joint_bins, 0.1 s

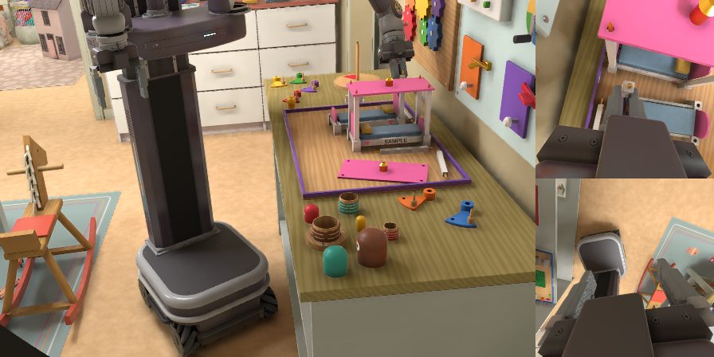R joints 15 11 27 124 0 18 -15, 322 -258 254, 0 0 -100, 0 -100 0, 94. L joints 56 66 11 71 58 43 -130, 447 530 140, 53 -25 -81, -44 -90 -1, 11. Torso joints 780. Base. Camera 1629 -625 667, -77 44 -45, 53 85 -7

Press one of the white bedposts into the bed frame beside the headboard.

128 128 128 128 128 128 128 255 128 128 128 128 128 128 128 0 128 128 128 128
